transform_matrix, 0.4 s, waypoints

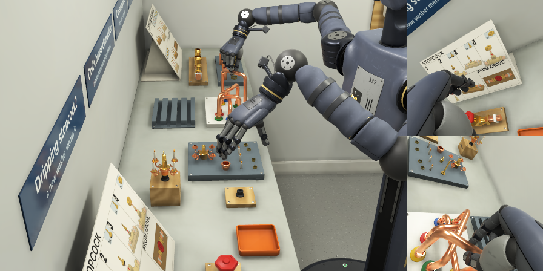R 271 -630 179, 5 4 -100, 83 56 6, 3, tips 16 34 125, 17 58 126, 6 45 63, -10 43 56, -22 41 51. L 589 164 329, 0 0 -100, -100 0 0, 96, tips 15 12 123, 21 -106 124, 4 -106 125, -13 -107 122, -28 -104 102. Camera 1033 1106 933, -30 -82 -49, -94 35 -1
right matrix: -0.561 0.826 0.052 0.271 0.828 0.560 0.039 -0.630 0.003 0.065 -0.998 0.179; gripper: 0.003; thumb: 0.016 0.034 0.125; index: 0.017 0.058 0.126; middle: 0.006 0.045 0.063; ring: -0.010 0.043 0.056; little: -0.022 0.041 0.051
left matrix: 0.000 -1.000 -0.002 0.589 -1.000 0.000 0.000 0.164 0.000 0.002 -1.000 0.329; gripper: 0.096; thumb: 0.015 0.012 0.123; index: 0.021 -0.106 0.124; middle: 0.004 -0.106 0.125; ring: -0.013 -0.107 0.122; little: -0.028 -0.104 0.102

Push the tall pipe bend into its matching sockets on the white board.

right matrix: -0.560 0.827 0.052 0.270 0.829 0.559 0.037 -0.630 0.001 0.063 -0.998 0.176; gripper: 0.000; thumb: 0.018 0.047 0.120; index: 0.018 0.045 0.121; little: -0.021 0.041 0.051
left matrix: 0.001 -1.000 -0.001 0.588 -1.000 -0.001 0.000 0.165 0.000 0.001 -1.000 0.329
